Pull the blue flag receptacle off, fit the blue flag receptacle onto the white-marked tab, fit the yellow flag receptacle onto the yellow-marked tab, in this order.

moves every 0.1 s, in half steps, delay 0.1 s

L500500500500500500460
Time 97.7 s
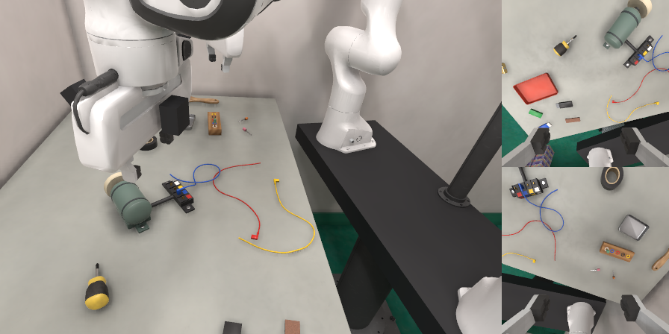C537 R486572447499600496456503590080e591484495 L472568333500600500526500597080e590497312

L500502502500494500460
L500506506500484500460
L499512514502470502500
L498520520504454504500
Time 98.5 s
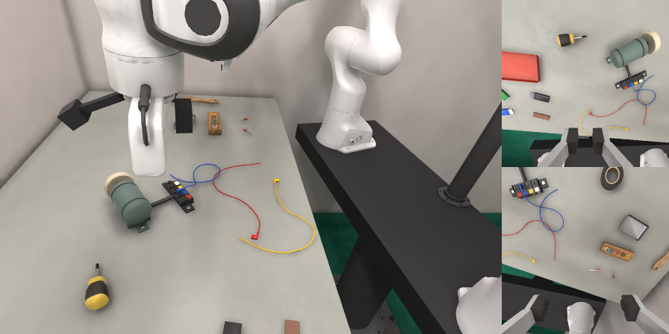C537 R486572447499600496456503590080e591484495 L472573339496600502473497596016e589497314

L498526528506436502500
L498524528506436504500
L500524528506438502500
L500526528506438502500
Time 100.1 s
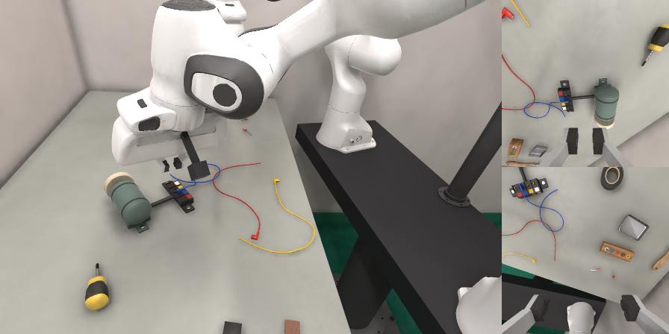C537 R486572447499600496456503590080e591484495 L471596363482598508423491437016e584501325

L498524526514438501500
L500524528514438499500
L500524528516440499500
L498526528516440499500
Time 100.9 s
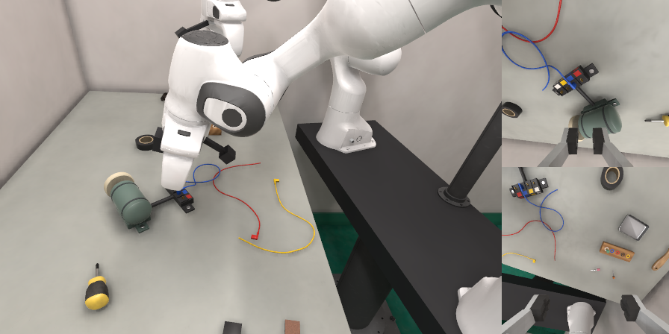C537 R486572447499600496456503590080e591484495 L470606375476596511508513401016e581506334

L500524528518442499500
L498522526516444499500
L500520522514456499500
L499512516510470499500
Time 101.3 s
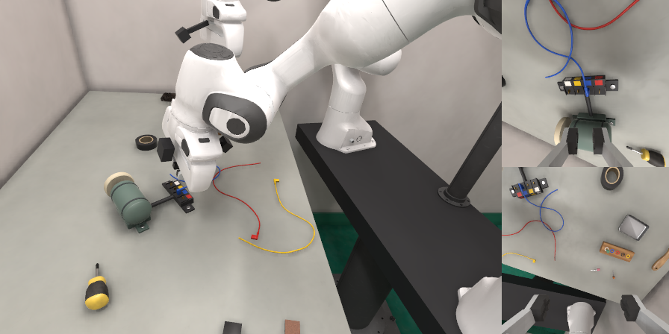C537 R486572447499600496456503590080e591484495 L469611381472595512549525417016e580509340

L500508506504482498500
L500504504502494500500
hold
hold
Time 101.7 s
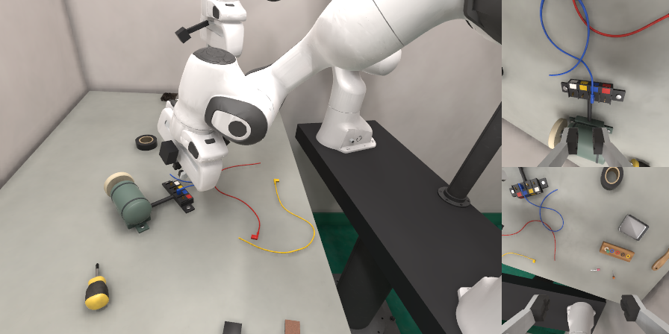C537 R486572447499600496456503590080e591484495 L470613383471595512559528424016e580510342

hold
L498508502497500494500
L496518500493500487500
L496532502492500479500
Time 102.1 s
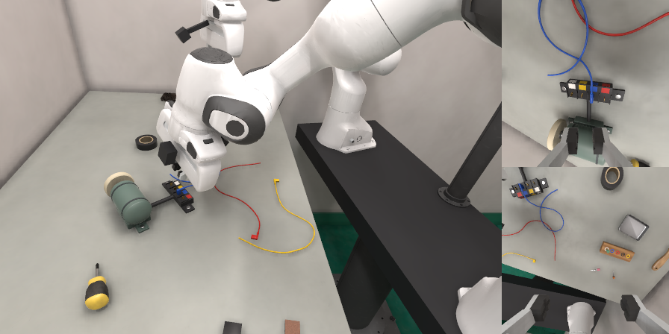C537 R486572447499600496456503590080e591484495 L469614383474596511559525423016e579511343

L496538500490500473500
L494540500488500471500
L494538500488500473500
L496532502493500481500
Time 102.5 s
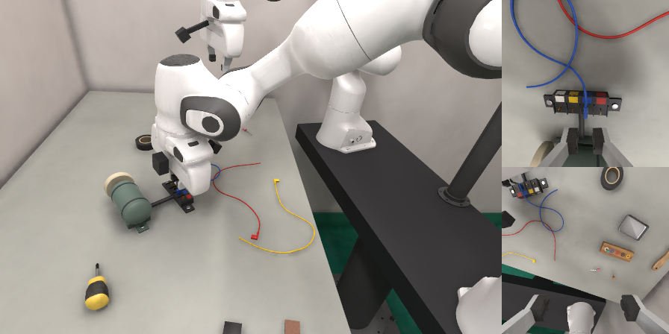C537 R486572447499600496456503590080e591484495 L468622383494600502563506422016e573519345

L498526502497500492500
L502518500
L500510502
L500506500
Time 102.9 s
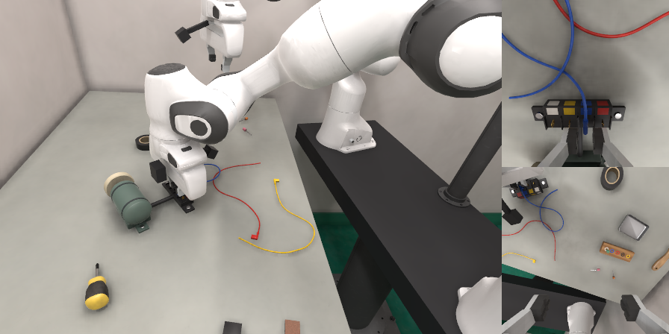C537 R486572447499600496456503590080e591484495 L468627383500600500563500422016e570525346

L500502500
hold
hold
L500500500500500500484
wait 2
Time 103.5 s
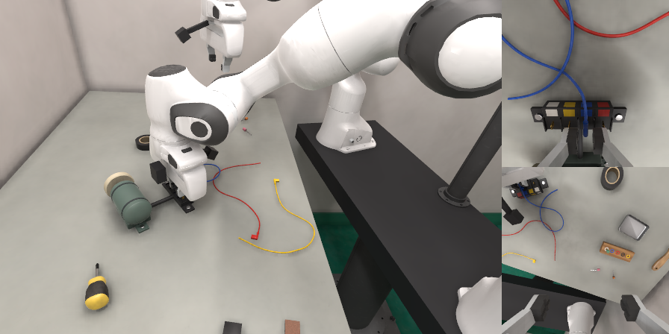C537 R486572447499600496456503590080e591484495 L468628383500600500563500422016e570526346

hold
hold
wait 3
L496490502
L494480503502500502500
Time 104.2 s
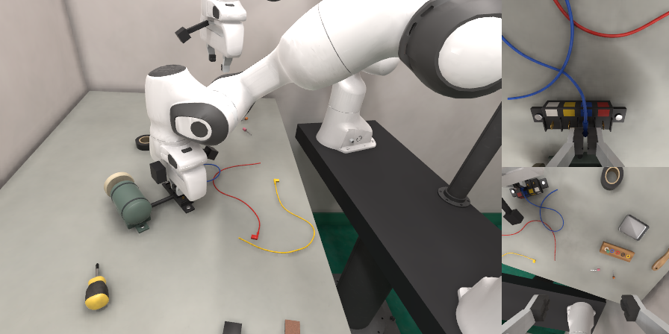C537 R486572447499600496456503590080e591484495 L468628383500600500563500422004e570526346

L492474505
L492472505
L492470505502500504500
L492468505
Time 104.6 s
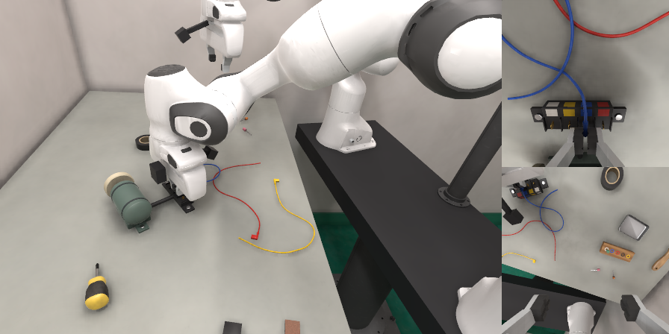C537 R486572447499600496456503590080e591484495 L468627383500600500563500422004e569526346

L492468505
L494470503502500502500
L496472502
L498478502500500500500
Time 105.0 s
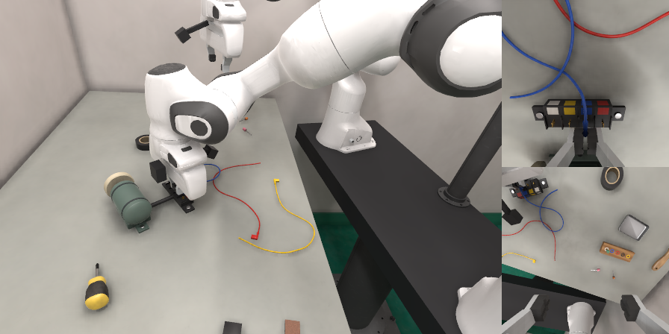C537 R486572447499600496456503590080e591484495 L468627383500600500563500422004e570525346

L500494500
hold
hold
hold
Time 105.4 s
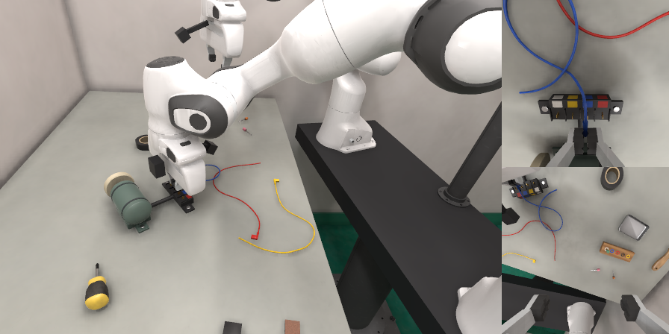C537 R486572447499600496456503590080e591484495 L467624383500600500563500422004e570524346

L498498504
L493494507
L484494521
L475496530
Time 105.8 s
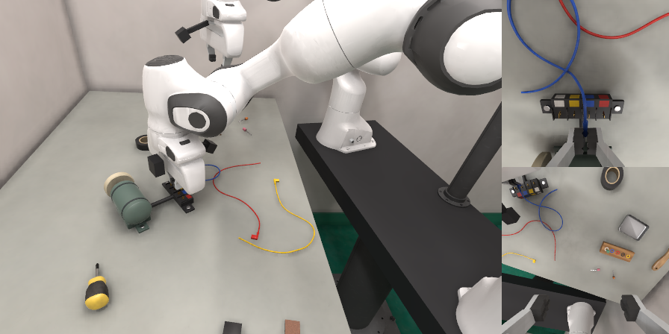C537 R486572447499600496456503590080e591484495 L467623384500600500563500422004e570525346

L477502532500500498500
L480506524
L487508515
L496510506
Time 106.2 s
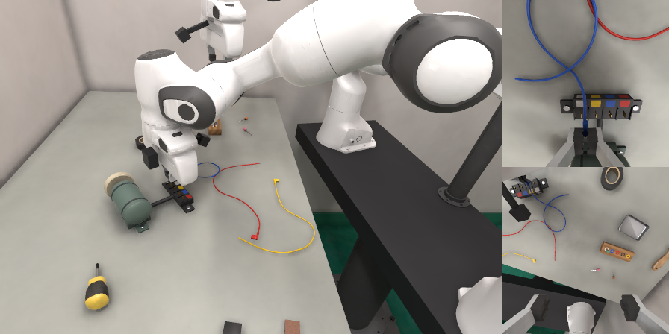C537 R486572447499600496456503590080e591484495 L462623390501600500563499422004e567532348

hold
hold
hold
hold
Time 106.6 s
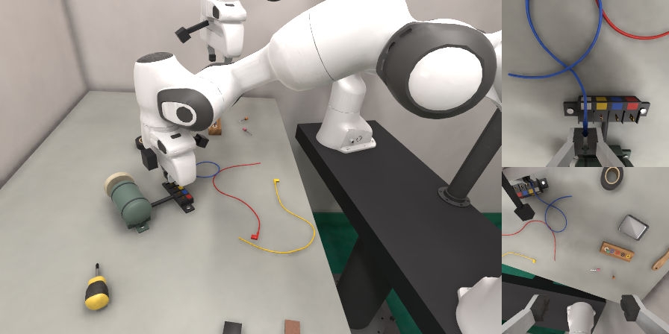C537 R486572447499600496456503590080e591484495 L461624391500600500563500422004e566533349

L500504500
L500510502
L502518500
L502520500500500498500
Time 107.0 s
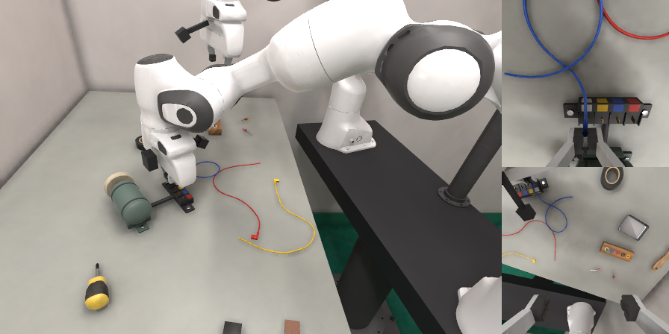C537 R486572447499600496456503590080e591484495 L461626391501600500563500422004e566534349

L504520500
L504524500498500498500
L504526500
L504528500
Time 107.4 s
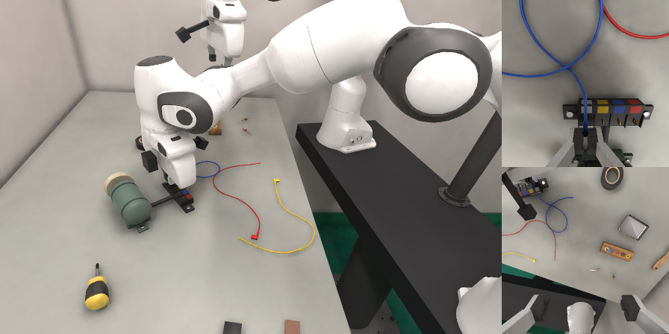C537 R486572447499600496456503590080e591484495 L461626391501600500563499422004e566535349

L504528498
L504530498
L504534498
L506538498
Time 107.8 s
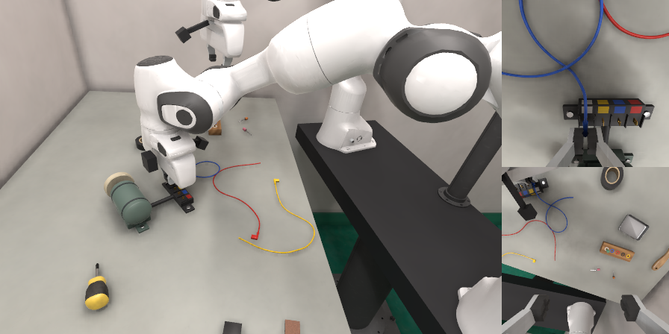C537 R486572447499600496456503590080e591484495 L461626391501600500563499422004e566535349

L506538498
L506538498
L506538498498500496500
L504536498
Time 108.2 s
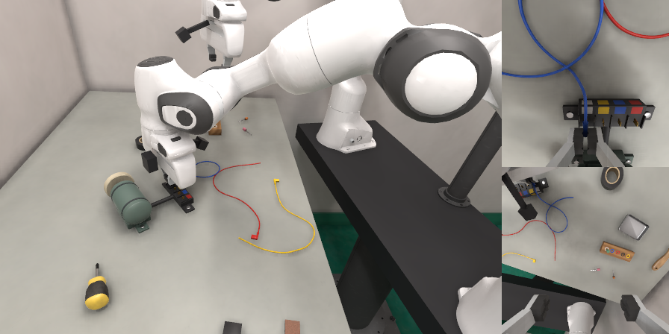C537 R486572447499600496456503590080e591484495 L461626391501600500563500422004e566535349

L502518500500500500500
L500500502502500504500
L498496502
hold
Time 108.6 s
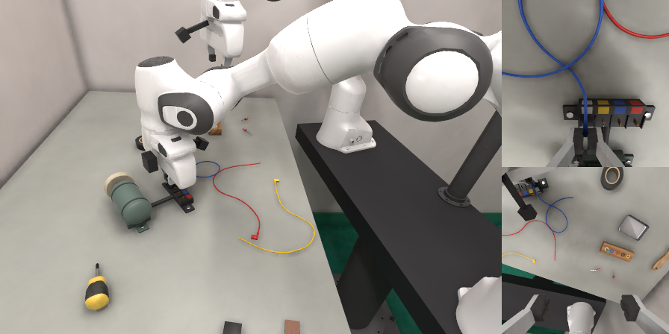C537 R486572447499600496456503590080e591484495 L461626391500600500563500422004e566534349

hold
L500506502504500502500
L502516500504500504500
L504522498496500504500
L502528498490500499500
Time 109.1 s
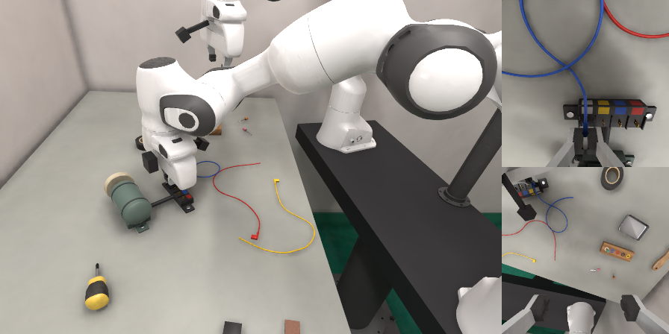C537 R486572447499600496456503590080e591484495 L461626391498600502563503422004e566533348

L502530496495500494500
L500530494503500490500
L502530496505500490500
L502528496505500492500
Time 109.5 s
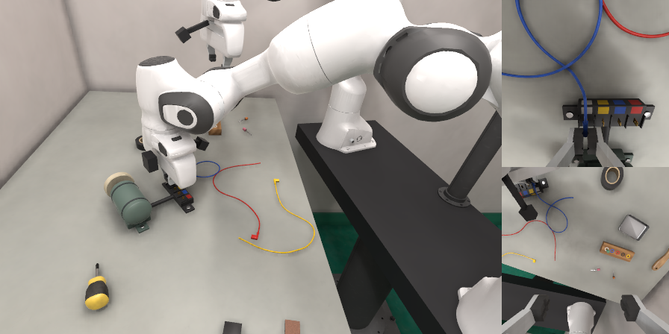C537 R486572447499600496456503590080e591484495 L461627391501600500563499422004e566535349

L504528498500500498500
L506528498496500504500
L506528498491500507500
L504528498492500505500
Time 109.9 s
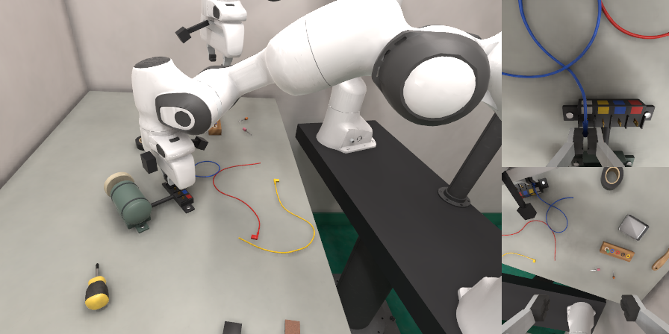C537 R486572447499600496456503590080e591484495 L461627391501600501563500422004e565535349

L502528496496500498500
L500530496505500492500
L502530496507500491500
L502528496505500490500
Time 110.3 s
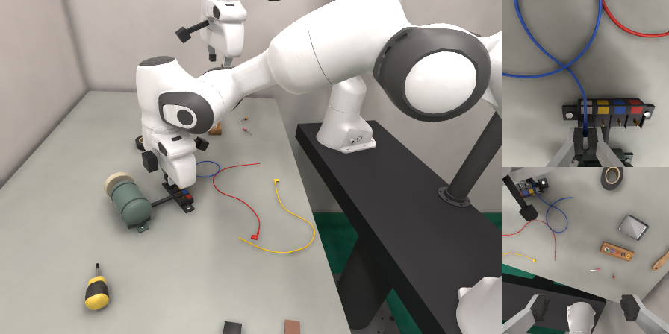C537 R486572447499600496456503590080e591484495 L461627391501600499563499422004e566535349

L504528498500500496500
L504528498496500504500
L504528498496500506500
L506528498500500504500
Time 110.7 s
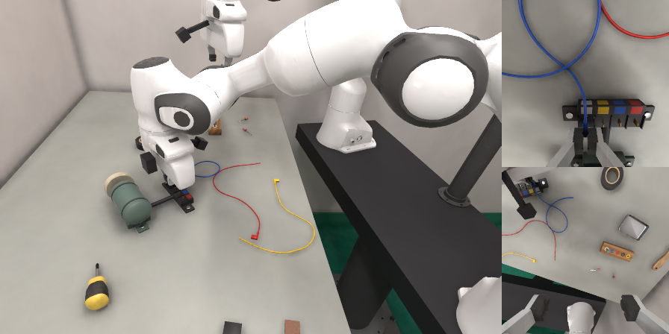C537 R486572447499600496456503590080e591484495 L461627391502600501563499422004e565536348

hold
hold
L504530500
hold
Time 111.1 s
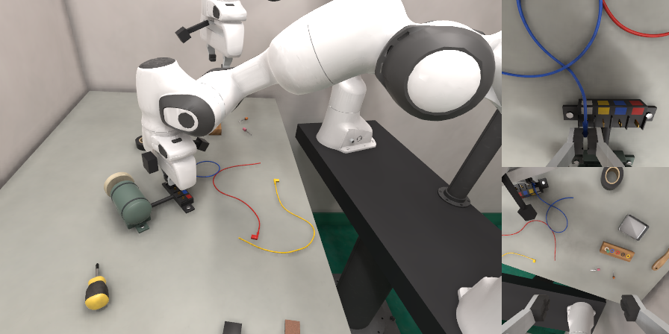C537 R486572447499600496456503590080e591484495 L461627391499600501563501422004e566534349

L504532500
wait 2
L504530500
L502514502502500500500
L500498502502500504500
L498494504
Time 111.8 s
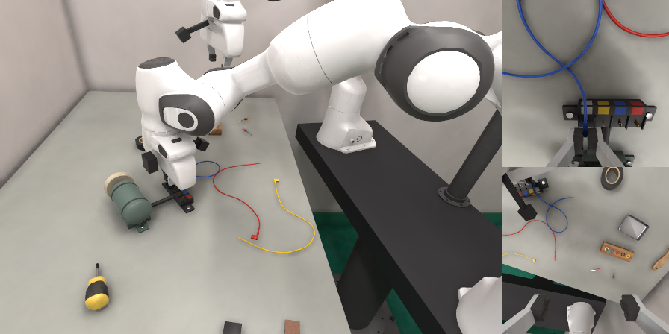C537 R486572447499600496456503590080e591484495 L461627391499600501563501422004e566534348

hold
hold
hold
L500504502500500502500
L502514500498500502500
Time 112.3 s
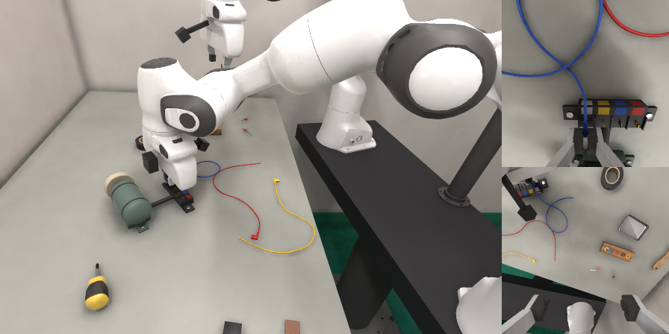C537 R486572447499600496456503590080e591484495 L461627391498600501563502422004e566533349

L504522500494500500500
L504526498492500497500
L502528496497500494500
L500528496503500490500
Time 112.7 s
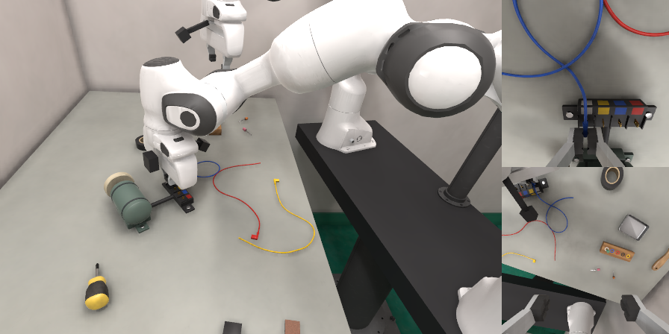C537 R486572447499600496456503590080e591484495 L461627391497600498563500422004e567534350

L502528496507500489500
L504528498507500491500
L506528498500500498500
L506528500494500503500
